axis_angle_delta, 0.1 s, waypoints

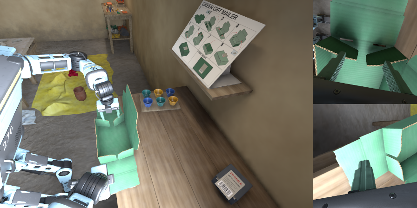R 411 -221 871, 10 44 -89, 2 90 44, 0. L 464 129 862, 1 -1 -100, 100 -3 1, 75. Base. Camera 494 -507 1553, 26 67 -69, 95 -31 6

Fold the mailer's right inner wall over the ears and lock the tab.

right position: -0.2 -4.0 -2.8; rotation: 0.89 0.23 -0.38 0.6
left position: -0.2 0.3 -1.1; rotation: 0.36 0.86 -0.37 1.2; gripper: 7.6
base: 0.0 0.0 0.0
